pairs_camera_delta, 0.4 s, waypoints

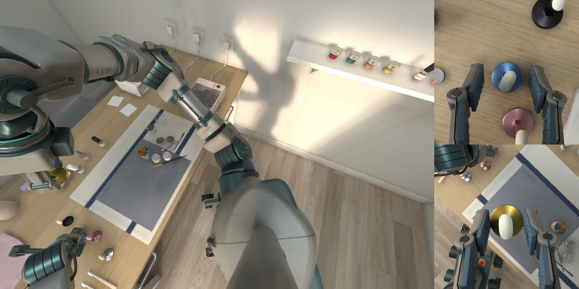R -316 57 274, -47 54 70, -36 -84 40, 36. L -521 349 528, -52 29 80, 15 -90 41, 49. Base. Head -97 65. Camera 1411, 1 -43 -90

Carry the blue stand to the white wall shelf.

R: position x=+0 y=+0 z=+0 grip=-36 | L: position x=+0 y=+3 z=+4
